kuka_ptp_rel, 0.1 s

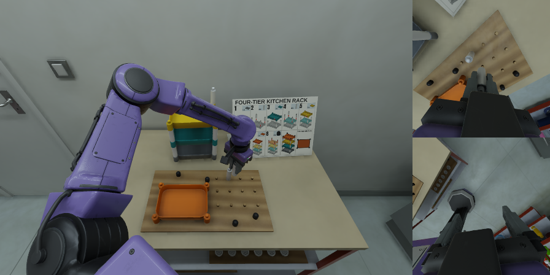R joints 165 -15 -52 100 52 -99 -23, 372 -454 474, 0 0 -100, 0 -100 0, 94. L joints 120 33 36 94 -46 -64 46, 535 228 147, 1 0 -100, -20 -98 0, 21. Torso joints 833. Base. Head 38 44. Camera 115 50 733, 57 44 -69, 61 -79 0

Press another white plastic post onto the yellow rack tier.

R: PTP_REL {A1 -0.02, A2 -0.07, A3 0.02, A4 0.18, A5 -0.03, A6 0.19, A7 -0.12}
L: PTP_REL {A1 2.11, A2 3.36, A3 -0.37, A4 0.64, A5 0.17, A6 -2.74, A7 -1.10}
L: GRIP(0.0)
SET_torso({t1 1.0})
